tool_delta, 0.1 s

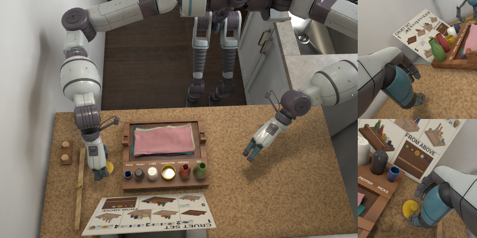R -270 1157 301, 2 100 -1, 4 -1 -100, 49, tips 21 23 153, 30 92 155, 6 92 154. L 329 1082 349, -19 95 -24, 61 30 74, 40, tips 21 -28 153, 30 -88 155, 6 -88 154. Base. Camera 1214, 3 91 41, 100 -3 0

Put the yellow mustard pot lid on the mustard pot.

R501500506500500500492t500504500i500496500m500495500 L500500500500500500501t500500500i500501500m500500500 B500500500
